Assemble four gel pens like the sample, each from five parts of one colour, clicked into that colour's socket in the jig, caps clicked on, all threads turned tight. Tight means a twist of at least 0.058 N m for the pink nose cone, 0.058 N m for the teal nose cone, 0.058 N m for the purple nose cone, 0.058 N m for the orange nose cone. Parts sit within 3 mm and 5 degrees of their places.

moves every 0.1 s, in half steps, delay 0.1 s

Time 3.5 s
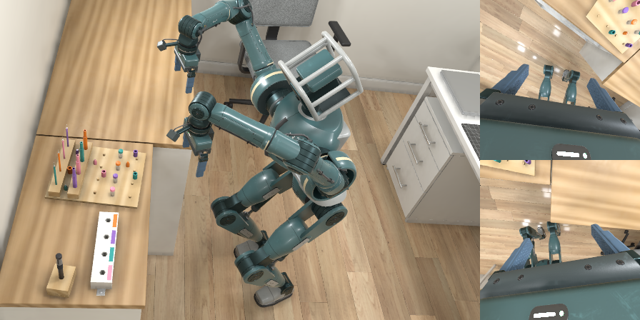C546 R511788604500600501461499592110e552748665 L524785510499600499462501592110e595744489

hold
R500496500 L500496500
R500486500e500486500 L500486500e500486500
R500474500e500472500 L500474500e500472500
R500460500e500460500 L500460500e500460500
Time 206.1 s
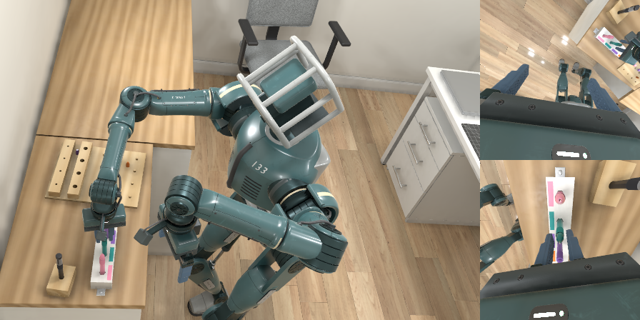C546 R468827462501600500405500470029e477759535 L514748403500600499458501591110e588710393

hold
hold
R500472500
R498446501500496500500
R491438518500476500500
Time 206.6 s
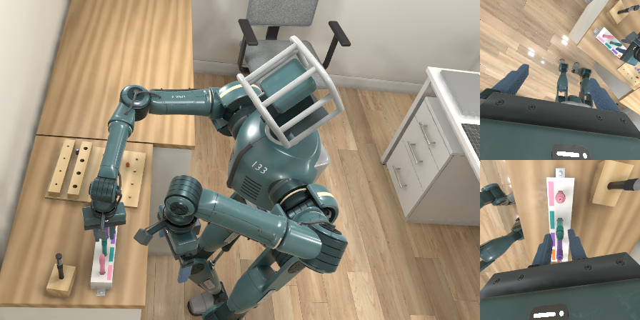C546 R468825462501600500405500470030e477758535 L514748403500600499458501591110e588710393

R484448541500450500500
R475468568500422500500
R466486584502400501500
R464500592502390501500
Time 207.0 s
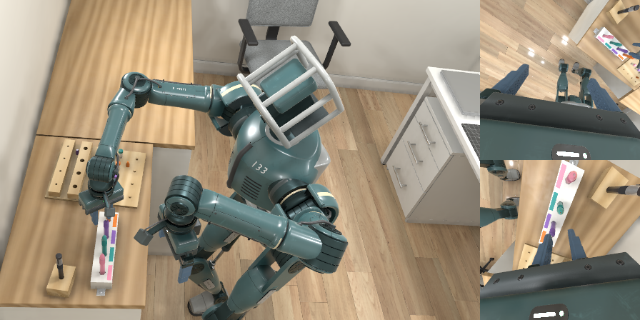C546 R464814472500600499426500433030e476753544 L514748403500600499458501591110e588710393

R464508592500386500500e500504583
R464514592501386498500
R462516591500388500500
R464520594500386500500
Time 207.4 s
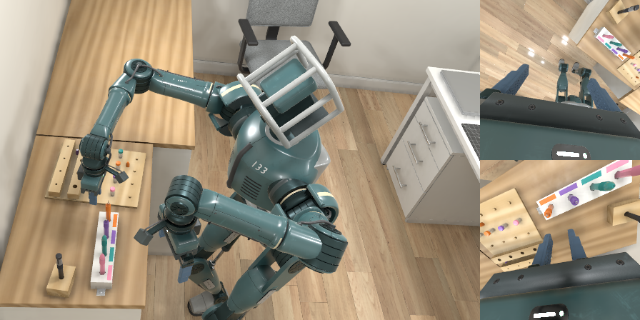C546 R456815491501600500498500400030e476754561 L514748403500600499458501591110e588710393

R464522594500386500500
R464524592502386501500
R465526590502388501500
R464528592500386500500e523510560
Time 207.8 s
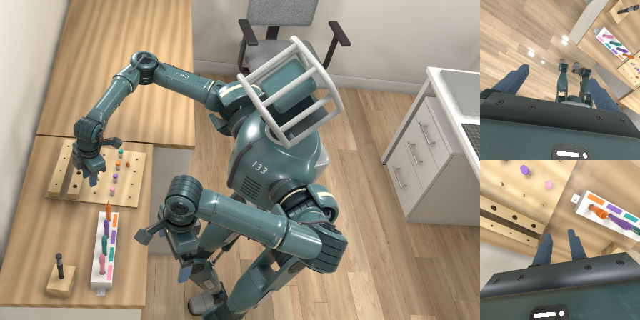C546 R449820508500600500564499424030e479758577 L514748403500600499458501591110e588710393

R464530594500386500500e524510556
R464532592500386500500e523512550
R464534594500386500500e526514547
R465534590500390500500e522510539
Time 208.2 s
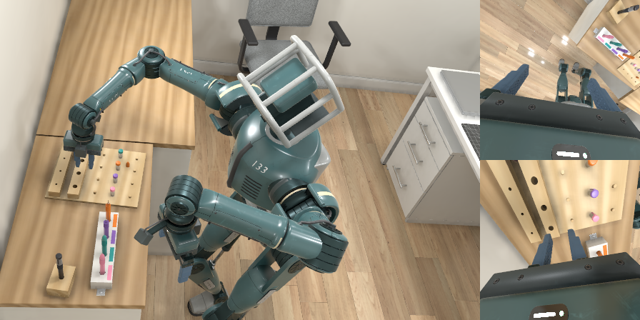C546 R441827530500600500600500505030e484761589 L514748403499600499458501591110e588710393

R465534590500390500500
R465536588500390500500
R465540588500392500500
R466546586501392502500
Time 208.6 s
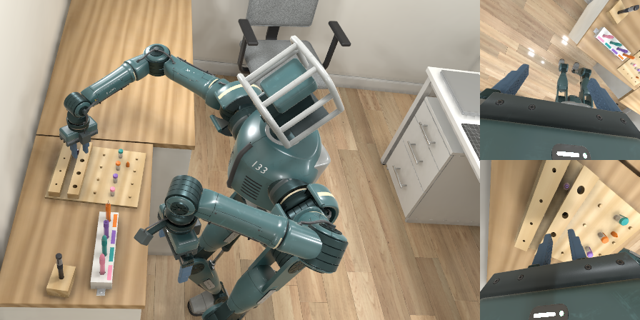C546 R433834549501600499566500575030e488764596 L514748403500600499458501591110e588710393

R467548582499396502500
R475546566500420500500
R485538539502450501500
R491524516501476502500
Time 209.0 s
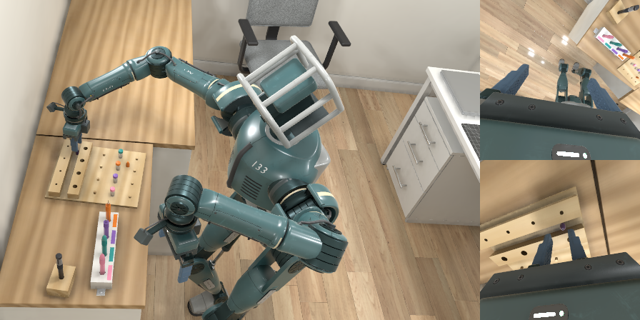C546 R427844565501600499508501600030e490767599 L514748403500600499458501591110e588710393

hold
R500500500500498500500
hold
R500500500
hold
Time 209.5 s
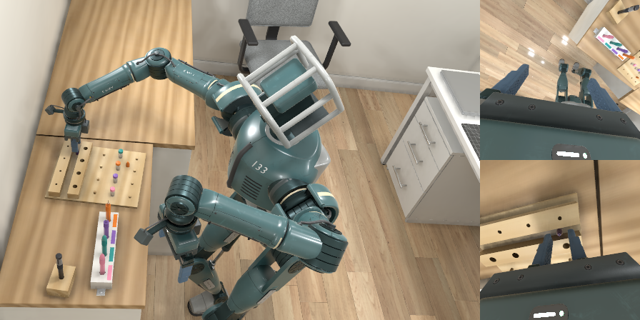C546 R427846566500600500501500600030e490768598 L514748403500600499458501591110e588710393

R501504498
R499508496
R499524496
R501538498
R500536500
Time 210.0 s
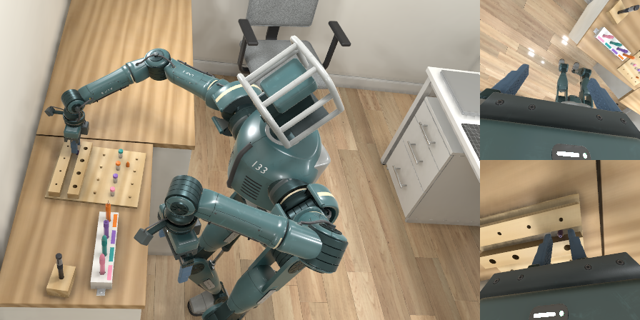C546 R427848565500600500501500600030e490769597 L514748403500600499458501591110e588710393

R500520500
R500508500
hold
hold
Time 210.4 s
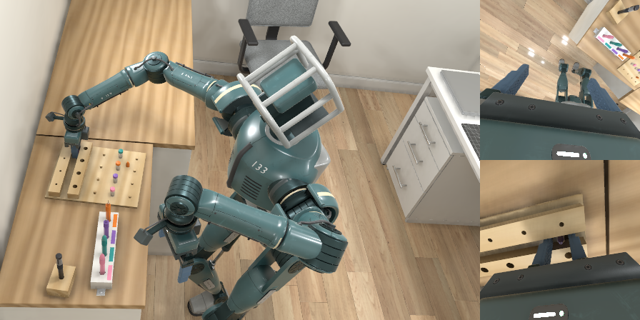C546 R427853565500600500501500600030e489771596 L514748403500600499458501591110e588710393

R500498500500500500470
hold
hold
hold
hold
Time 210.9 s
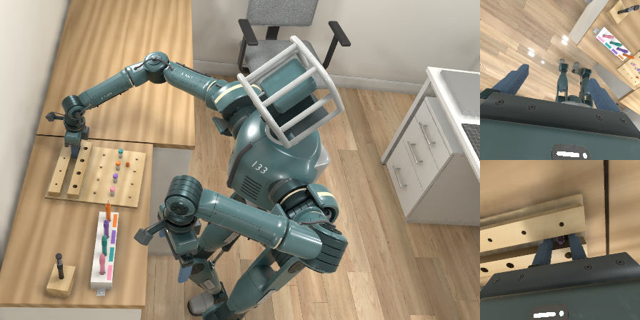C546 R427853565500600500501500600030e489771596 L514748403500600499458501591110e588710393

hold
hold
hold
hold
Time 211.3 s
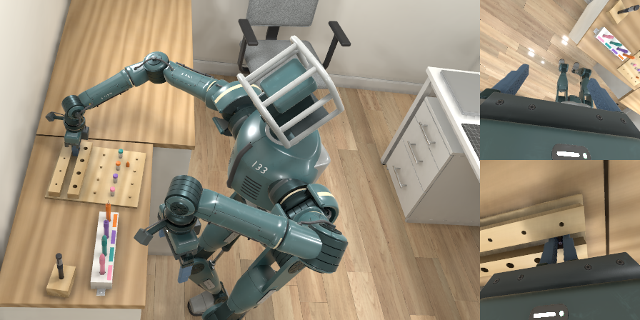C546 R427853565500600500501500600012e489771596 L514748403500600499458501591110e588710393

hold
R500490500
R500478500
R500462500e500480506
R501450496
R510440480500492500500
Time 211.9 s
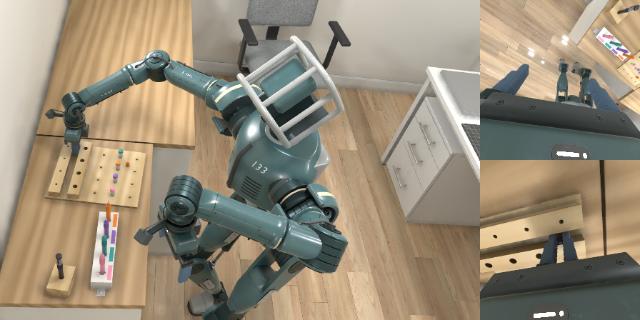C546 R427849565500600500501500600012e489769597 L514748403500600499458501591110e588710393

R520436458500482500500
R529438433500474500500
R536446417501468498500
R540452407501464498500
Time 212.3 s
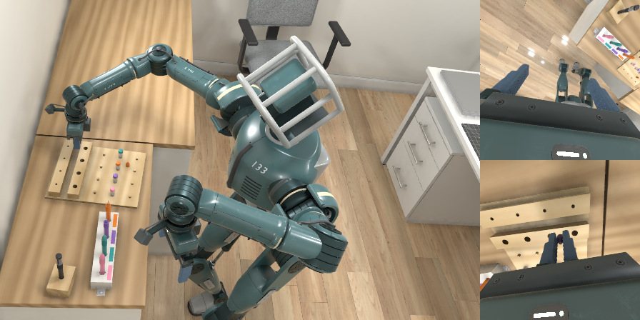C546 R429837559499600500493500600012e490765599 L514748403500600499458501591110e588710393

R541456405501464498500
R543462404498464499500
R543466404498462499500e479482463
R543468404500462500500
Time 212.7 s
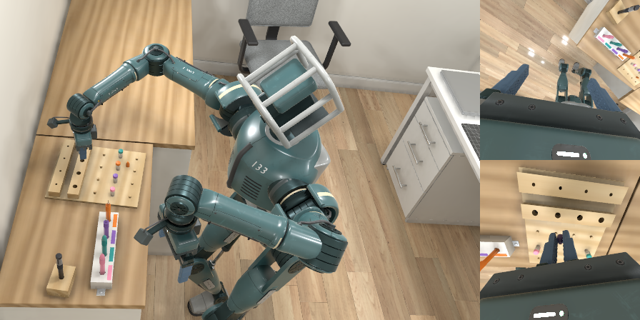C546 R439827538500600500465500594012e487762594 L514748403500600499458501591110e588710393

R541468404500462500500
R544472402501462498500
R543474404501462498500
R544476402500462500500
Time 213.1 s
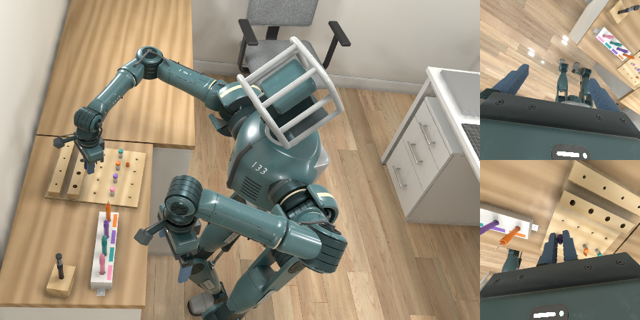C546 R448820517500600500440500580012e481759584 L514748403500600499458501591110e588710394

R542478402498462499500
R543482404498464499500
R543486404498464499500e485484419
R543492404500462500500e490486418
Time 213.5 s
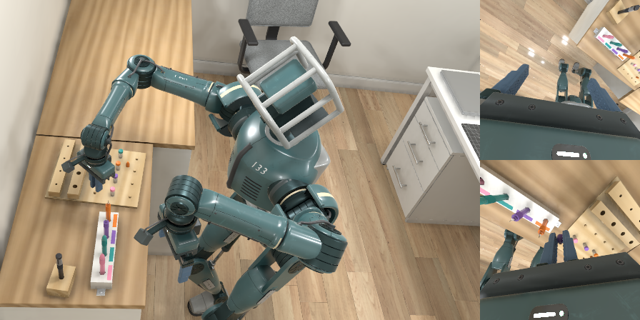C546 R457815497501600500420500561012e477757569 L514748403500600499458501591110e588710394

R540498409500464500500
R529510431500474500500
R518518457498484499500
R507514481498492499500
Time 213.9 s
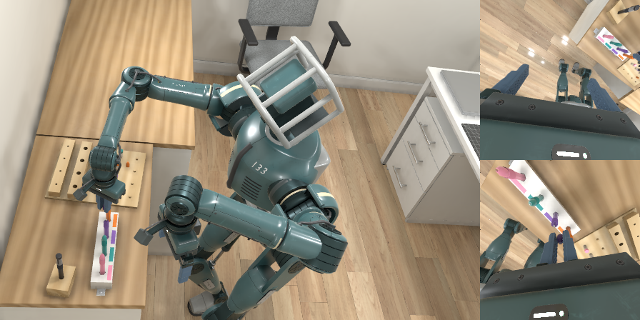C546 R465815479501600501408500539012e475756552 L514748403500600499458501591110e588710393

hold
R500500500
hold
hold
hold
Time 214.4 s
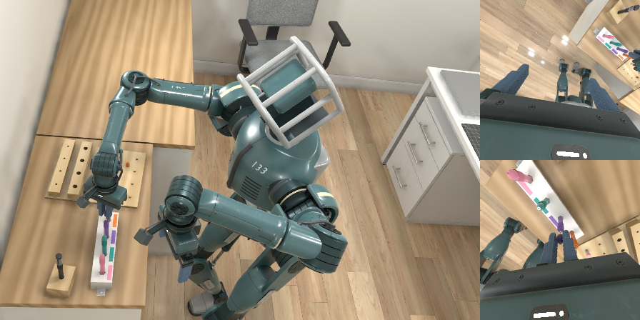C546 R466817476501600500407501536012e475757550 L514748403500600499458501591110e588710393

R499500502
hold
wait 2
R500520500
R501536502
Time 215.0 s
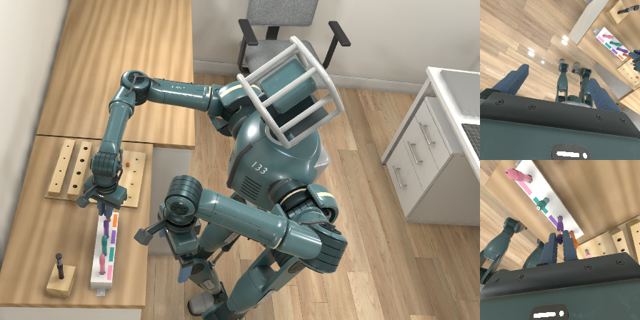C546 R466817476501600500407501536012e475757550 L514748403500600499458501591110e588710393

R501536502
R500522500
R500514500
R500510500
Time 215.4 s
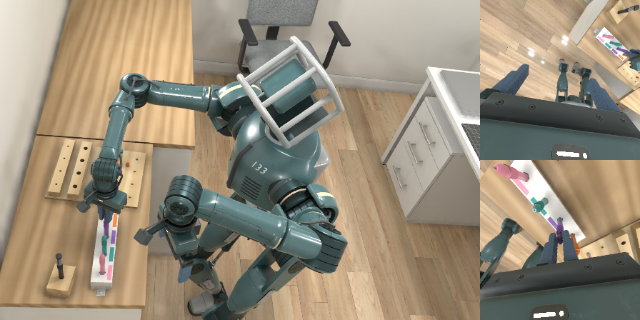C546 R466823477501600500407501536012e475760550 L514748403500600499458501591110e588710393

R500510500
R500510500
hold
hold
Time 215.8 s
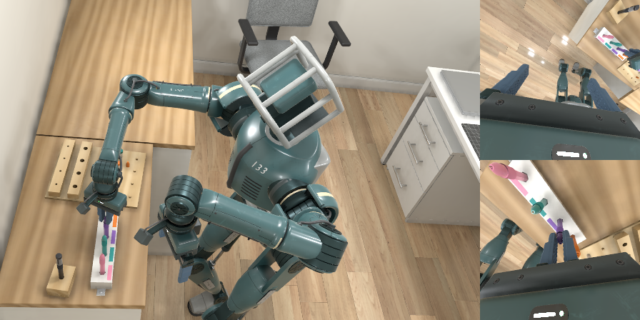C546 R466825477501600500407501536012e475761550 L514748403500600499458501591110e588710393

hold
R500500500
R500492500
R500484500
R502478501
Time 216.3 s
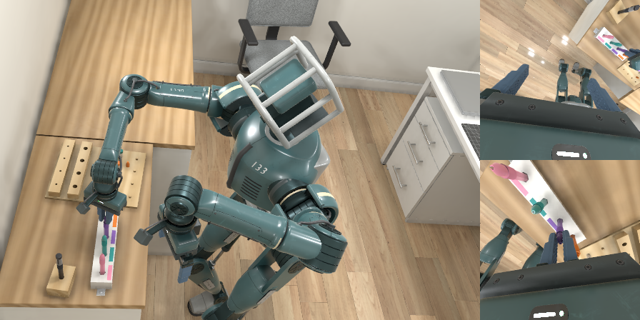C546 R466824476501600500407501536012e475761550 L514748403500600499458501591110e588710393

R502484501
R500494500
hold
hold
R499502498
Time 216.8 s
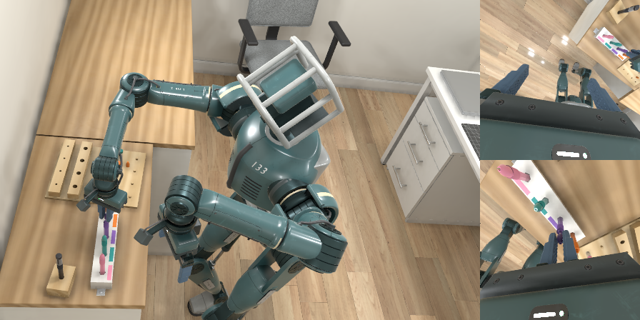C546 R467821477501600500407501536012e475759550 L514748403500600499458501591110e588710393

R499506498
R501512498
R500514500
R500512500
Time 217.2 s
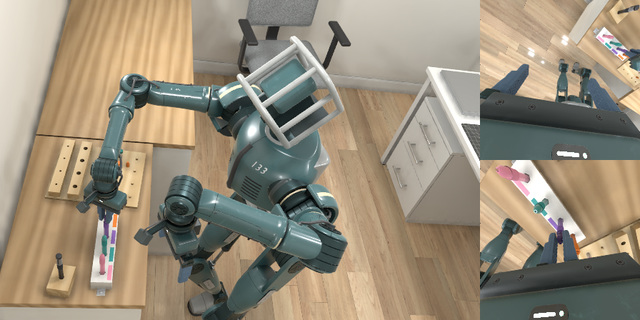C546 R467823476501600500407501536012e475760550 L514748403500600499458501591110e588710393

R500510500
R500512500
R500510500
R500506500
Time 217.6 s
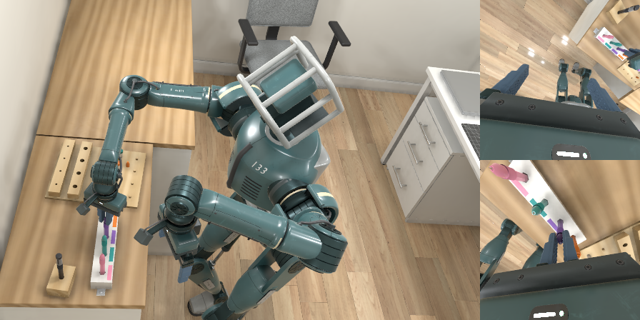C546 R466825476501600500407501536012e475761550 L514748403500600499458501591110e588710393

hold
hold
R498502501499546502500
R498502501499592502500
R495502503500612500500
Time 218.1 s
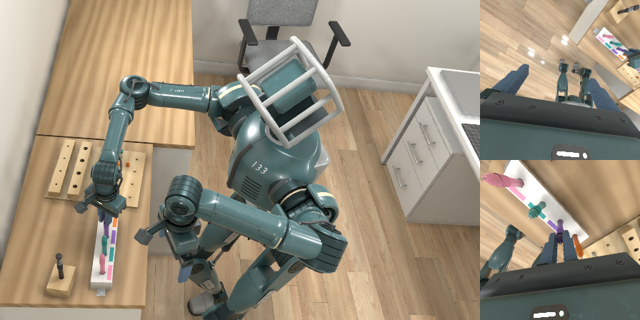C546 R466825476500600500417500555012e475761550 L514748403500600499458501591110e588710393

R497502503500614500500
R496502505500616500500e500494506
R499502504500614500500
R499502504500614500500
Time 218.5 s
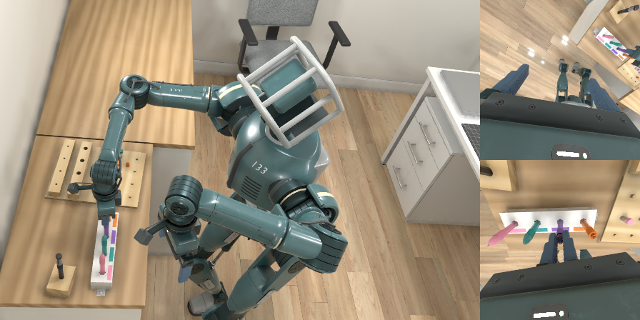C546 R466825477500600500474500597012e475761550 L514748403500600499458501591110e588710393

R501502504500616500500
R501502504499614502500
R503502503499614502500
R503502503500614500500e500494500
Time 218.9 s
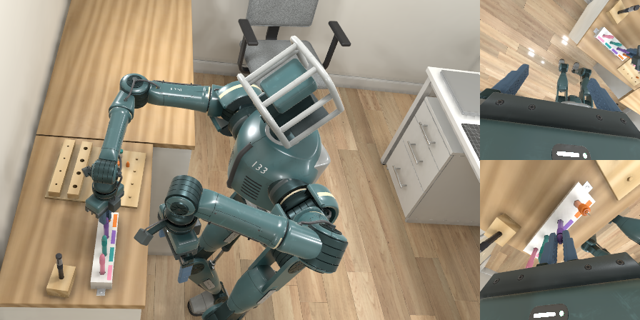C546 R466825478500600500562500579012e475761551 L514748403500600499458501591110e588710393

R503502503500614500500
R504502501500614500500
R504502501500612500500
R504502499500616500500
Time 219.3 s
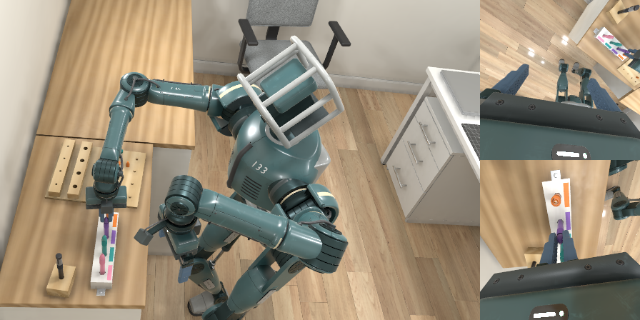C546 R467825478500600500600500508012e475760552 L514748403500600499458501591110e588710393

R502502499500616500500
R503502497500616500500
R503502497500614500500e501492498
R503502497500612500500
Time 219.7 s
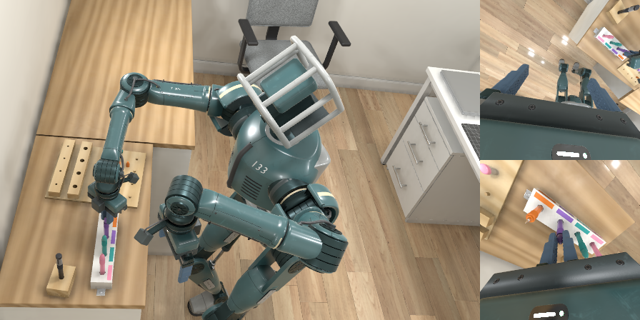C546 R467826478501600500573499432012e475760552 L514748403500600499458501591110e588710393

R501502496500614500500
R499502496500614500500
R499502496500614500500
R499502496500614500500
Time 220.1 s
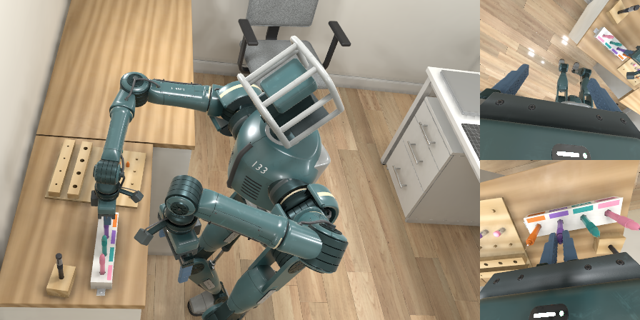C546 R468826477501600499499499400012e475759551 L514748403500600499458501591110e588710393

R497502495500614500500
R497502495502614501500e501494490
R497502497502614501500
R496502499500614500500
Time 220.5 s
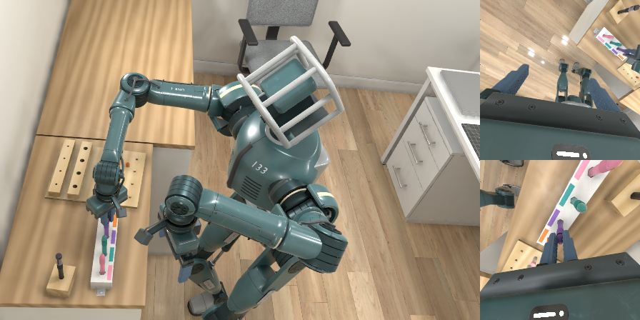C546 R468826476500600500426500433012e475759550 L514748403500600499458501591110e588710393

R496502499500608500500
R496502499500568500500
hold
hold
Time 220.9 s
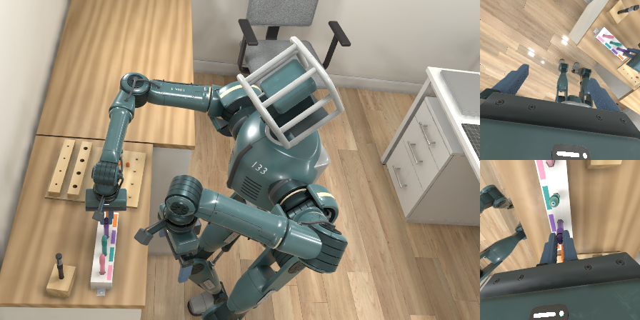C546 R467826476501600500401501488012e475759549 L514748403500600499458501591110e588710394

hold
R500502500500500500510
R500502500500500500509
hold
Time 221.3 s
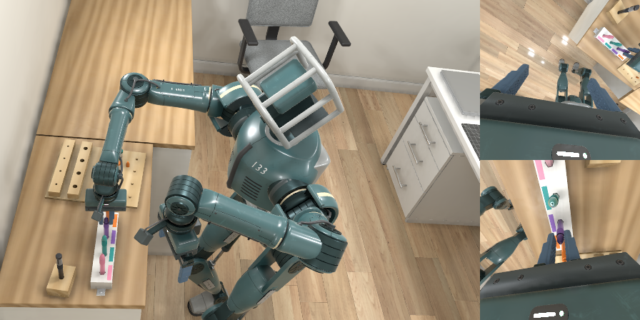C546 R467826476501600500401501488021e475759549 L514748403500600499458501591110e588710394

hold
R499500502500472500500
R498498506500426500500
R498498508500392500500
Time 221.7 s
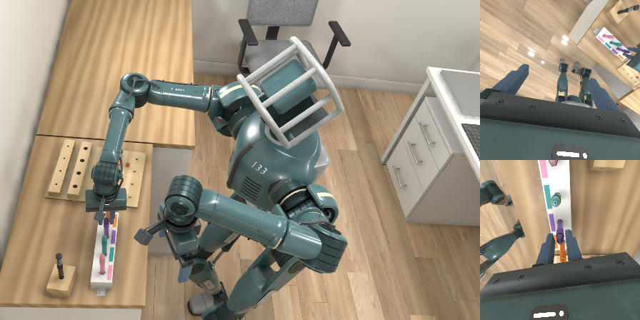C546 R467826476501600500403501474021e475759549 L514748403500600499458501591110e588710394

R499500504500378500500e500496506
R500500500500376500500
R501498498499376502500
R500500500500376500500
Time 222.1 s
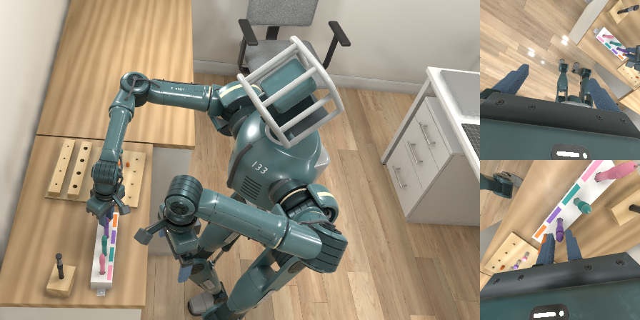C546 R467826477501600500457500410021e475759550 L514748403500600499458501591110e588710393

R499500502500378500500
R500500500500378500500
R500500500500378500500
R500500500500376500500
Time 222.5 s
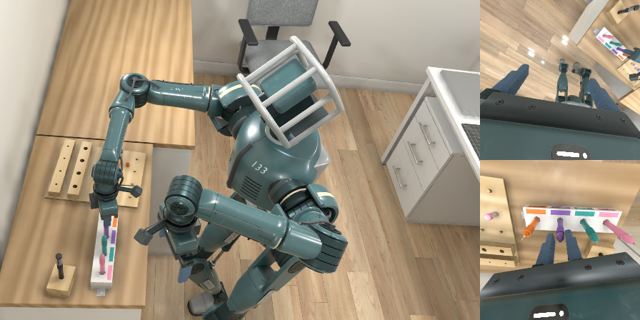C546 R467826477500600500543500410021e475760551 L514748403500600499458501591110e588710393

R500500500500376500500
R500500500500376500500e500498500
R500500500500376500500
R500500500500376500500
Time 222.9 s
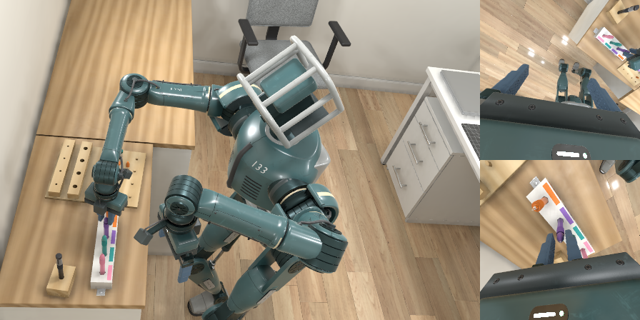C546 R467826477500600500597500477021e475760551 L514747403500600499458501591110e588710393

R500502500500378500500
R500500500500378500500
R500500500500378500500
R500500500500376500500
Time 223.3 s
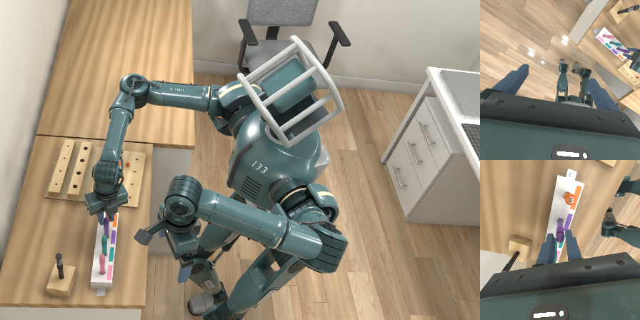C546 R467826477500600500579500561021e475761551 L514748403500600499458501591110e588710393

R500500500500376500500
R500500500500378500500e501496498
R500500500500378500500
R500500500500404500479
